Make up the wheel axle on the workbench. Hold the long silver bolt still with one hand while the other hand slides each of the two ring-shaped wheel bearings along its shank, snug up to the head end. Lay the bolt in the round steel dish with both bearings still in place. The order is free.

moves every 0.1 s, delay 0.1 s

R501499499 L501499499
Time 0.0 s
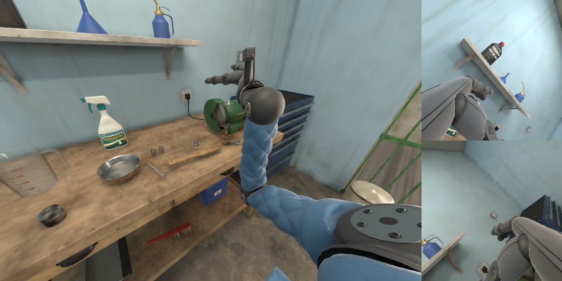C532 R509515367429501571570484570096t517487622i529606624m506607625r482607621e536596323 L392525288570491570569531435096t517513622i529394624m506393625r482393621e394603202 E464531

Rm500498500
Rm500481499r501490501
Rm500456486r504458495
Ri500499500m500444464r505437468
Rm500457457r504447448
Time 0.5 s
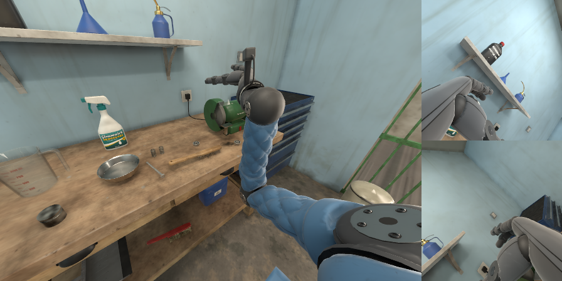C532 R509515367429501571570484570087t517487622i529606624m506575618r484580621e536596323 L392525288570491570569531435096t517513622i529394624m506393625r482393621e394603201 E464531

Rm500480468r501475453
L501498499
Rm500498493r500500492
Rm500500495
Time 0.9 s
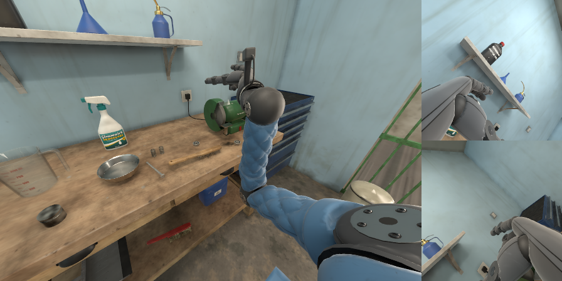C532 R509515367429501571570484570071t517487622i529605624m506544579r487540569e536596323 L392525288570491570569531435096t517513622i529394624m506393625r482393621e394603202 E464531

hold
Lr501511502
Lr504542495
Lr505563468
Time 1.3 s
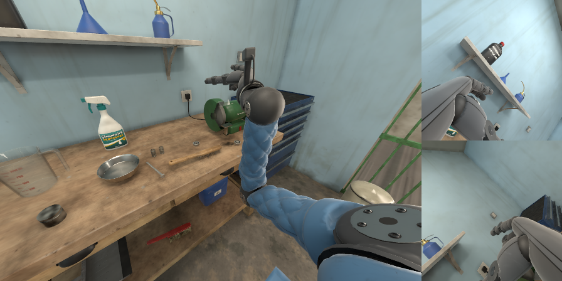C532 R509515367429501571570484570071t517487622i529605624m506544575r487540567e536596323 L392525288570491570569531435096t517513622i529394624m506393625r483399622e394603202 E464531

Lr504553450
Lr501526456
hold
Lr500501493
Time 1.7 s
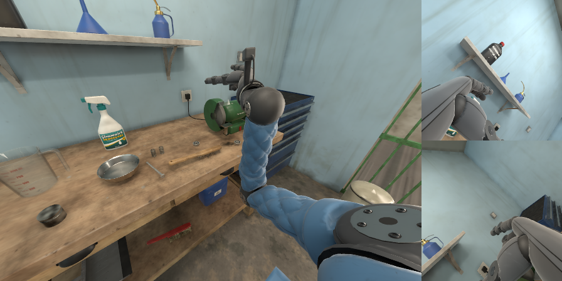C532 R509515367429501571570484570071t517487622i529605624m506544575r487540567e536596323 L392525288570491570569531435096t517513622i529394624m506393625r487461574e394603202 E464531

Ri500499501 Lr500499494
R498502499502497498500t500506502i499489502 L505499505499501497500t500494502i499506501m500506500
R492507499505493494500t500511502i498483500 L512499514498502491500t500489502i499511501m500512500r500499497
R485514500509488488500t500512502i499486499 L520499525497502484500t500488502i499511501m500512500
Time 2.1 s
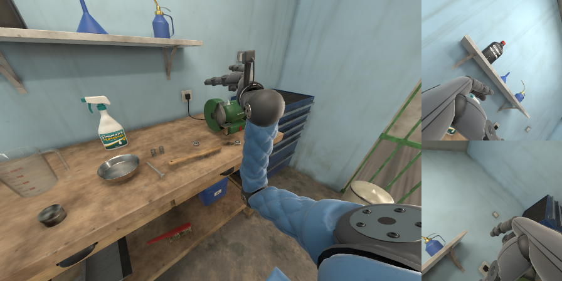C532 R508516367427501568567481572065t517490623i528599625m506544575r487540567e537597323 L393525290571489570570527434096t517510623i529398625m506396625r487460567e395603202 E464531

R479520500513483484500t500511500i499490493 L526499534496503479500t500488500i499512500m500512500
R475524499516480481500t500510494i499490486e553521482 L529503538495504476500t500490500i499512500m500512500
R471526499517478479500t500509491i499489486e560510487 L530509539494504476500t500491500i499511500m500512500e528508532
R470526499517477479500t500511485i499490491e559497494 L530516538495504476500t500489500i499511500m500512500e522507518
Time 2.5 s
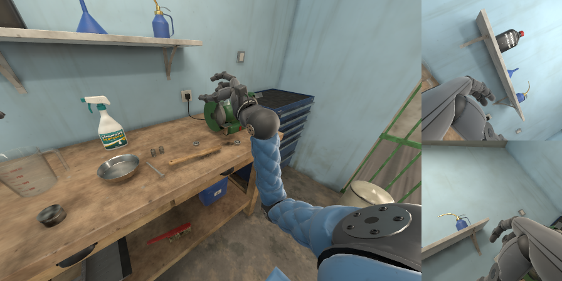C532 R497526366413511548538451579040t517505622i527580615m506544575r487540567e553606316 L404526305568471567570499429066t517495624i527414625m506412625r487460567e403606215 E464531

R469525498517477479500t500511488i499490497e557483502 L528524536495504476500t500490500i499511500m500512500e517508508
R469525498518477479500t500511492i499494499e555467511 L526531534495503478500t500491500i499512500m500512500e516509503
R468525498517477479500t500510497i499495500e551451519 L525534531495503479500t500491500i499505500m500505500e515509501
R471523498515479481500t500505499i500495500e539442523 L521533527496503482500t500491500i500505500m500505500e513508500
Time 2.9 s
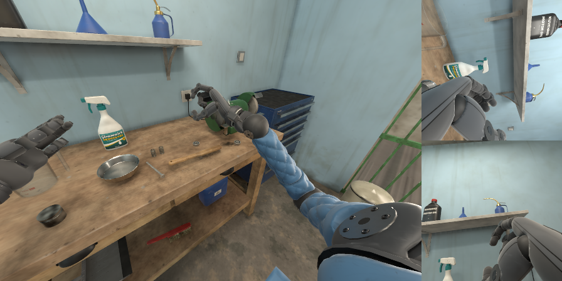C532 R482539365408531522491426567022t517518608i526570609m506544575r487540567e578599317 L416537322559454567561471426041t517484624i526427625m506427625r487460567e411609220 E464531

R476519499514482483500e523447521 L517528521497502485500t500492499i500506499m500506499r500500499e510505501
R479517499513484485500t500501500e508455519 L515525518497502487500t500499500i500502500m500502500r500500499e507503501
R479516500512485486500t500502500e496465518 L512519514498502490500t500499500r500500501e505502502
R480515500511486486500t500503500 L508513509498501493500r500500501e503501502
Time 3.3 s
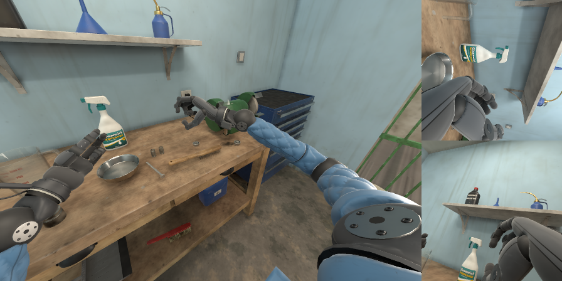C532 R471549364414551506456422544015t517523608i526565609m506544575r487540567e589577325 L423549332550445567549455426029t517477624i525431625m506431624r487460566e416612220 E464531

R479515498511486486500t500501500 L506510507498501495500e502500502
R474517497513483484500t500502499i500497499m500500499r500500499 L504506504499501497500e501500502
R469521496516480481500t500501500i500499500m500500501 L501502501e500500501
R466523495517478479500t500502500i500501500m500500501 Le499499501
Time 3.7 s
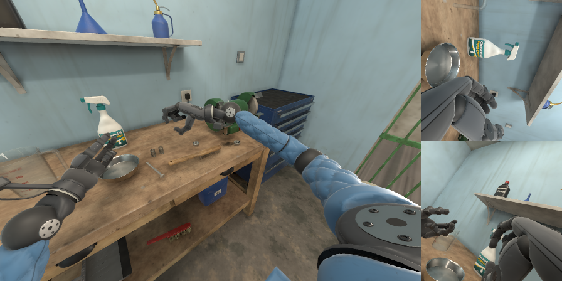C532 R461558364428569498431429517012t517525607i526564609m506544574r487540567e578573332 L425553335547443567545450426030t517477624i526430625m506430625r487460567e418613221 E464531

R465524495518478478500
R465525495518478479500
R466525495517478479500m500500499
R467524495517479479500
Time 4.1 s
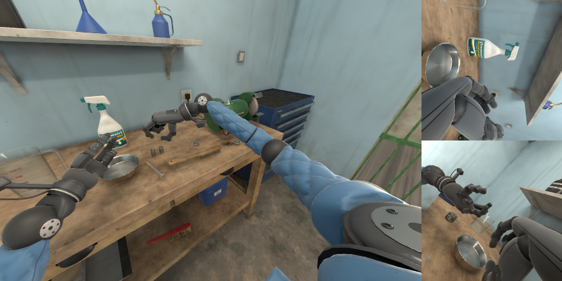C532 R447571363455589498414456474012t517527608i526566609m506544576r487540566e553569338 L425553335547443567545450426030t517477624i526430625m506430625r487460567e418613221 E464531

R469523495517480480500
R475518495514484484500
R483512496509489489500
R491507498505494494500
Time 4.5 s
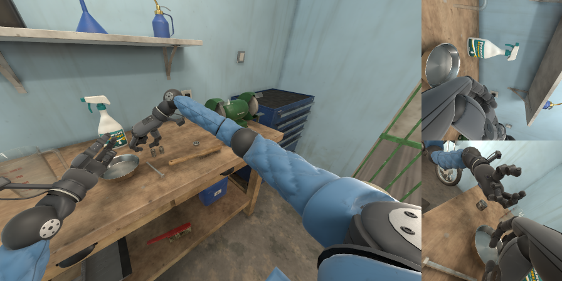C532 R436580361479597510418488443011t517527607i526566609m506544575r487540566e528558336 L426553335547443567545450426030t517477624i526430625m506430625r487460567e419613221 E464531

R497502499503498498500
hold
hold
hold
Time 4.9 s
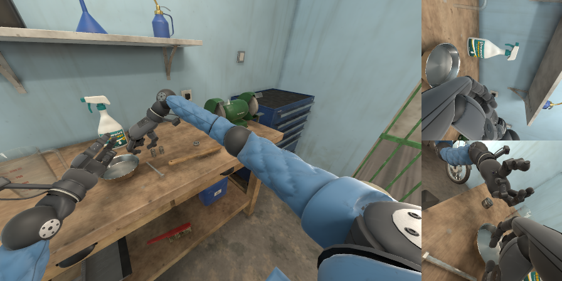C532 R434582362482598513420493440011t517527607i526566609m506544575r487540566e522555335 L426553335547443567545450426030t517477624i526430625m506430625r487460567e418613221 E464531

hold
R501498498
R502497497 L501498498
L501497498
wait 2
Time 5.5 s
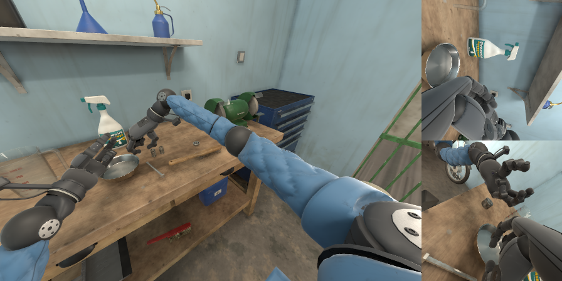C532 R434581361482598513420493440011t517527607i526566609m506544575r487540566e523556335 L426553335547443567545450426030t517477624i526430625m506430625r487460567e419613221 E464531

hold
R503509498
R507520497500500499500
R510530498500499499500
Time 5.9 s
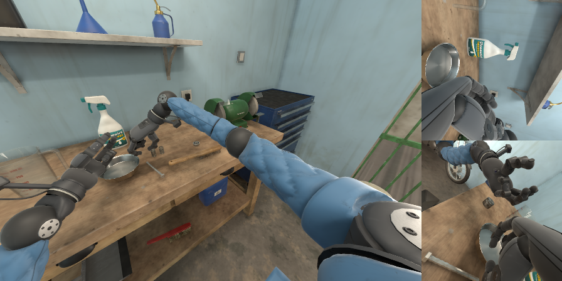C532 R435585361483598513420494440011t517527607i526566609m506544575r487540566e523557335 L426553335547443567545450426030t517477624i526430625m506430625r487460567e419613221 E464531

R510536497e510519500
R508533497e508516500
R506526497
R503522498
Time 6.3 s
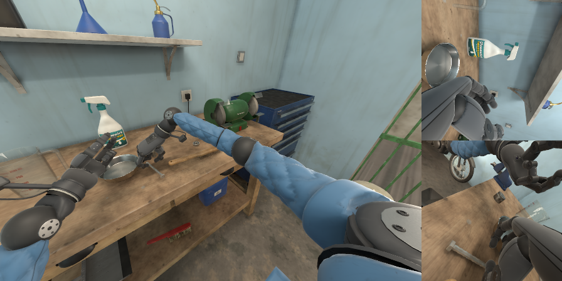C532 R438599360483598512421494440011t517527607i526566609m506544575r487540566e528565335 L426553335547443567545450426030t517477624i526430625m506430625r487460567e418613221 E464531

R501520499
R500515498
R501509498
R501504499
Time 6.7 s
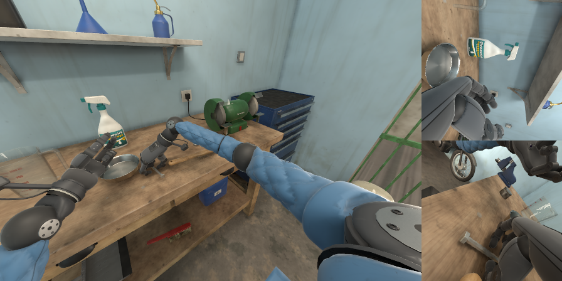C532 R439607360483598512421494440011t517527607i526566609m506544575r487540566e530570335 L426553335547443567545450426030t517477624i526430625m506430625r487460567e418613221 E464531

hold
R501503499499500499500
Rt500500501
hold
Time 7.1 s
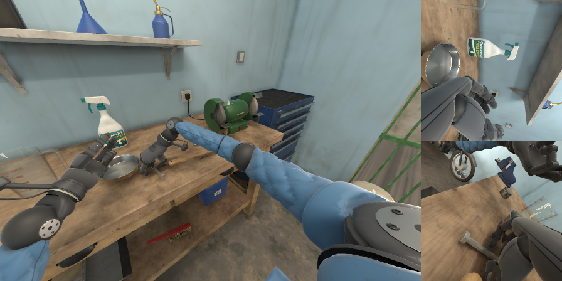C532 R439608361483598512421494440011t517527607i526566608m506544575r487540566e529570335 L426553335547443567545450426030t517477624i526430625m506430625r487460567e418613221 E464531

Rt500502501i500498500
Rt500504501i499496501
hold
Ri499496501
Ri500495500
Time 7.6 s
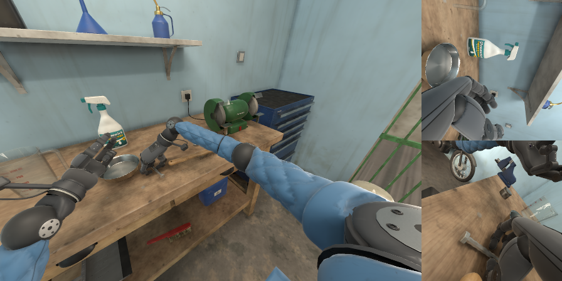C532 R439608361483598512421494440006t517530607i525562609m506544575r487540566e529570335 L425553335547443567545450426030t517477624i526430625m506430625r487460567e418613221 E464531

Rt501502500i500495500
Ri499495500
Rt500502501i500498501
Rt500503501i500502501
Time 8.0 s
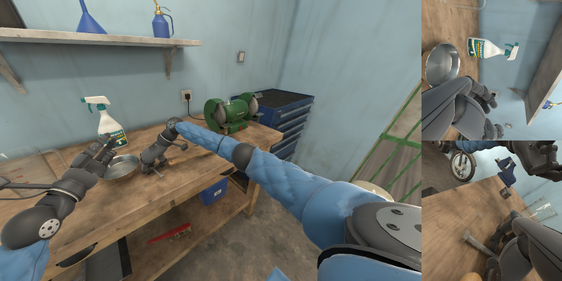C532 R439608361483598512421494440002t517532607i525557608m506544575r487540566e529570335 L425553335547443567545450426030t517477624i526430625m506430625r487460567e418613221 E464531

Rt500503501
Rt500499500i500500501 L500499499
Rt501501499i500497499m500500499r500500499
Rt501501499i500496499m500500497r500500497
